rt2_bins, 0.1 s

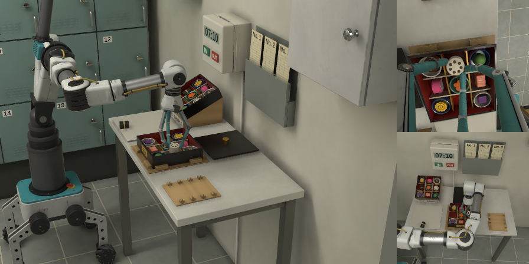R 402 -629 70, -9 -5 -99, -79 62 5, 29, tips 0 -44 199, 8 4 200, -8 4 199. Base. Camera -274 -2469 1047, 36 83 -43, 92 -40 0

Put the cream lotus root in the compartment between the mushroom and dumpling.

0 128 128 122 128 128 127 235 128 128 128 128 128 128 128 128 128 128 128 128
